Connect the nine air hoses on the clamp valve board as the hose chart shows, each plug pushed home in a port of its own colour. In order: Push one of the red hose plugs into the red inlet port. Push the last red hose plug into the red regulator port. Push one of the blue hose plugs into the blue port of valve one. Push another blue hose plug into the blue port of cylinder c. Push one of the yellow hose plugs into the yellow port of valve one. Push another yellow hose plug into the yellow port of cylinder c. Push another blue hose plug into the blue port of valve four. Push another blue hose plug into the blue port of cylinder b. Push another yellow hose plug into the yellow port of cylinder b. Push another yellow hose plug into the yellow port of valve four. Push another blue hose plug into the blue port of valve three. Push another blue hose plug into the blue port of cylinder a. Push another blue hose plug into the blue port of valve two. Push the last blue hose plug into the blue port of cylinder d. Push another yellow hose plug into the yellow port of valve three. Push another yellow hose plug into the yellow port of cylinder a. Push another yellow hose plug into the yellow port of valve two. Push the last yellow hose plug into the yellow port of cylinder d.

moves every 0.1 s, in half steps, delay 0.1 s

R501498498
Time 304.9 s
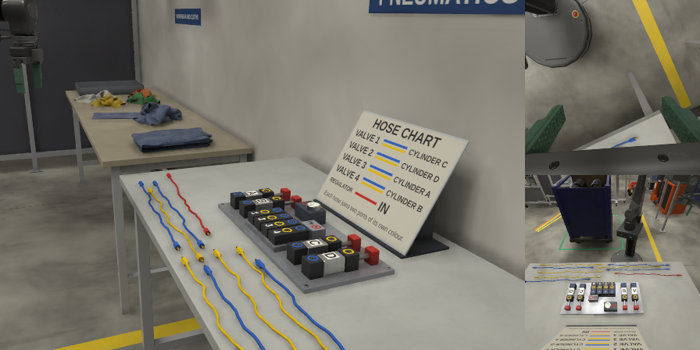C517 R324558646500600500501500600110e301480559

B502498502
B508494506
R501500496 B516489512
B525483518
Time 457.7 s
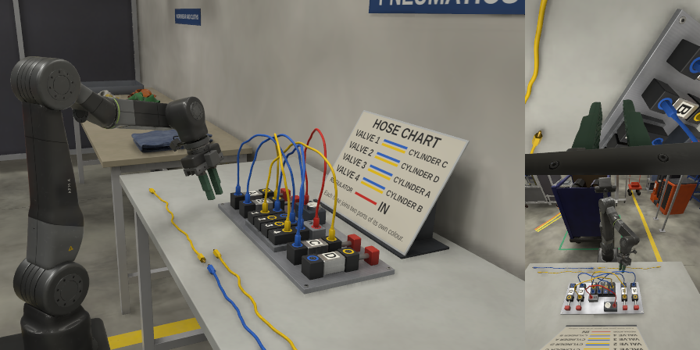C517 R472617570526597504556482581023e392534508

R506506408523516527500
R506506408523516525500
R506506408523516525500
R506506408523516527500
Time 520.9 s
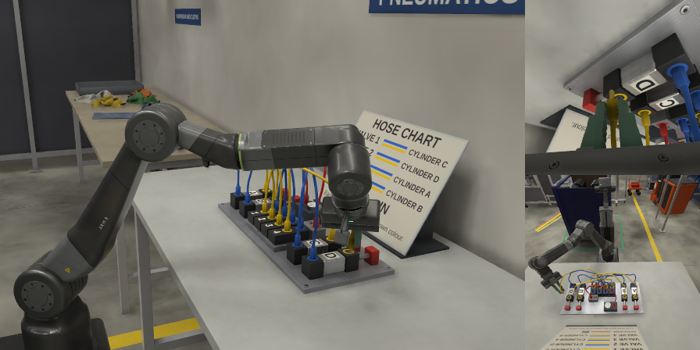C517 R551614505518578560403503525012e450554495

R501512537520504497500
R501508518510502499500
R498502507
hold
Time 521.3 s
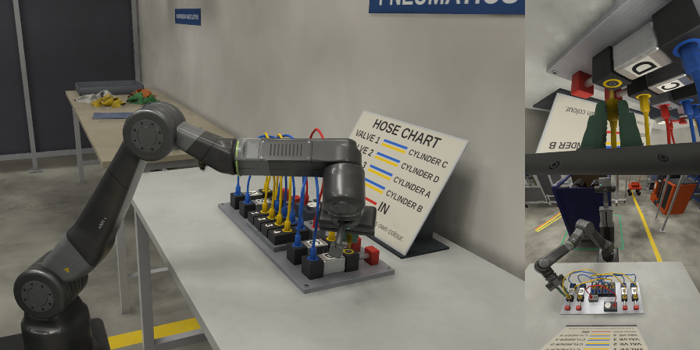C517 R551616512520570569404501527012e451554495

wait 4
R496498501
hold
hold
hold
R498504500
R498510500500500502500
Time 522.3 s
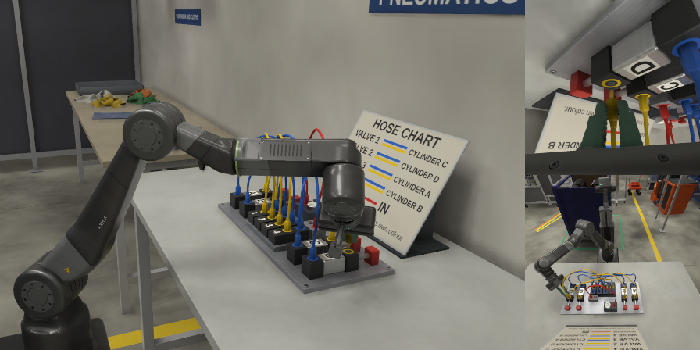C517 R551616512520570569404501527012e450554495

R499514502
R497516503
R496516501
R498518500
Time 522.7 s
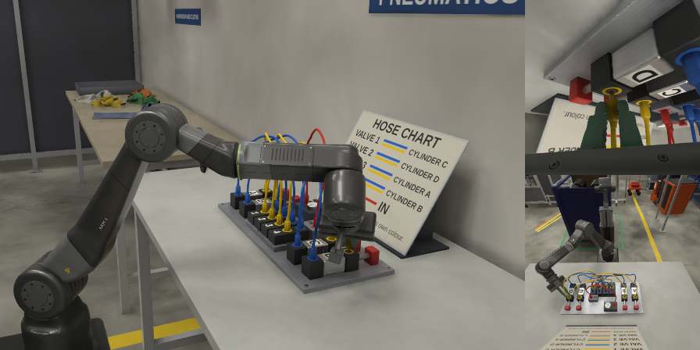C517 R551620512520570569404500528012e451555495

R498522500500500500500
R498522500
R499520502
hold
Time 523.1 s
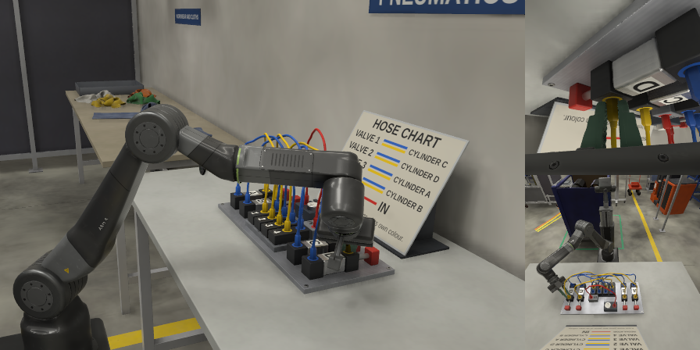C517 R551622512520568570404501528012e452555494

hold
R499504502
R499496502
hold
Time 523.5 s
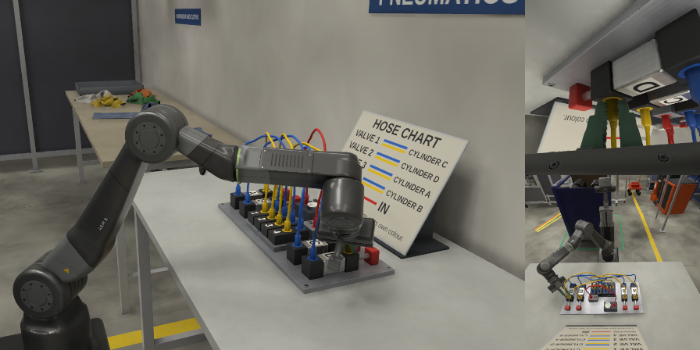C517 R551622512520569570404500528012e452555495

hold
R498494500500500500515
R498494500500500500512
hold
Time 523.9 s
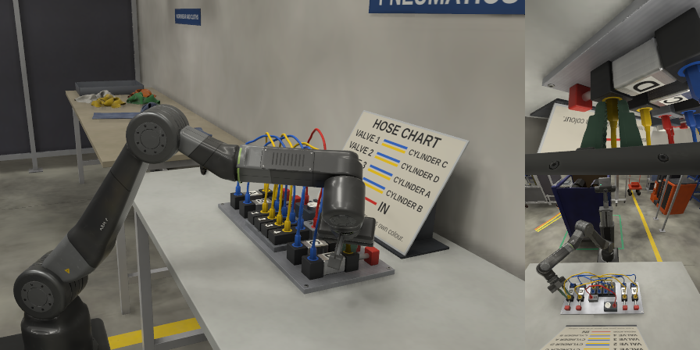C517 R551622512519570569404499527012e452555495

R496496501
R496498499
R492488485
R488476470
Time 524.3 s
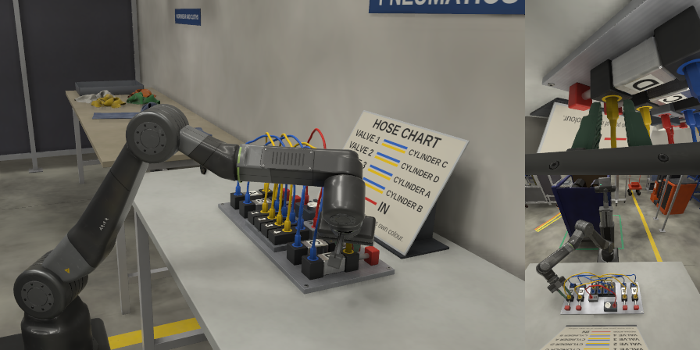C517 R551621512519570569404500527024e451555494

R484464454
R481456443
R479450435
R477448434
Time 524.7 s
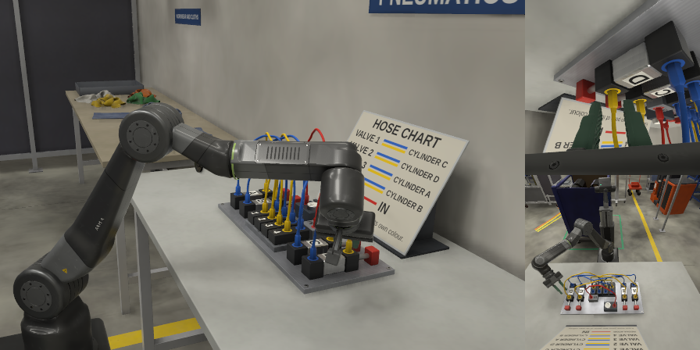C517 R548613500520569569404500528024e449553490

R477450434
R479454439
R481462451
R487470464
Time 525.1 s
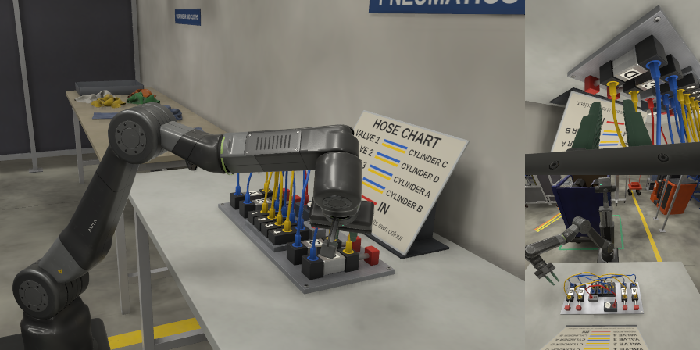C517 R544603486520570569404500528024e446553484

R493484481
R497494495
hold
hold
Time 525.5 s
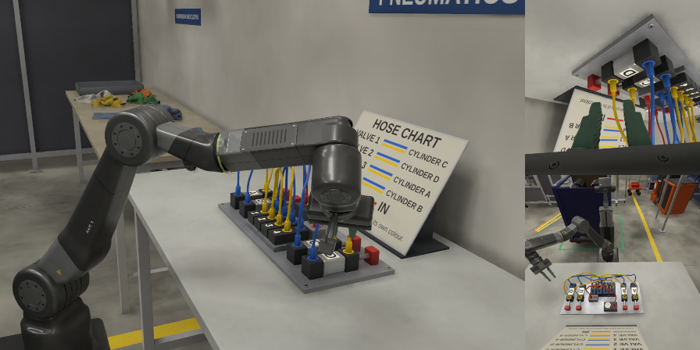C517 R543600482520570569404500528024e446553483

hold
hold
hold
hold
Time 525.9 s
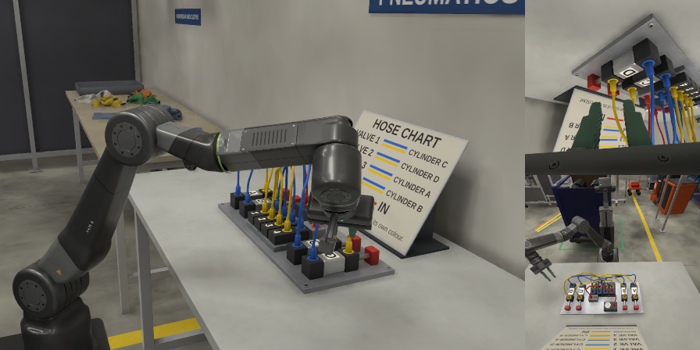C517 R543600483520569569404500527024e446553483

hold
hold
hold
hold
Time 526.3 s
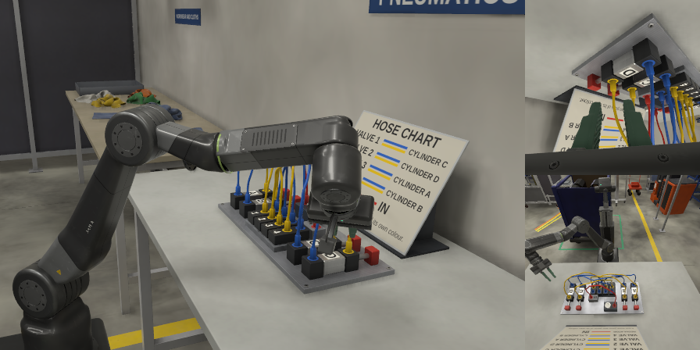C517 R543600483520569569404500527024e446553483

done
